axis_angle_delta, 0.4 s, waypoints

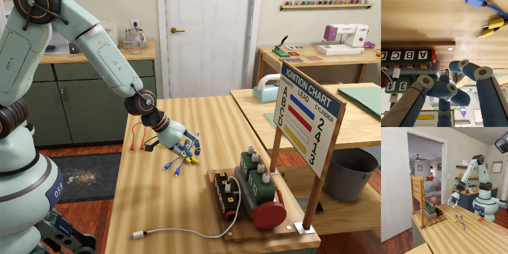R 551 -54 973, 60 1 -80, 42 85 32, 26, tips 0 28 103, 15 9 146, -15 8 146. Base. Camera 452 -806 1514, 11 86 -50, 99 -13 -1

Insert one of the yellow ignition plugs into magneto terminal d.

position: -0.6 7.2 -1.5; rotation: -0.65 0.37 0.66 27.0; gripper: 2.6; thumb: 0.0 0.0 0.0; index: 0.1 -0.1 0.1; middle: 0.0 0.0 0.0
base: 0.0 0.0 0.0
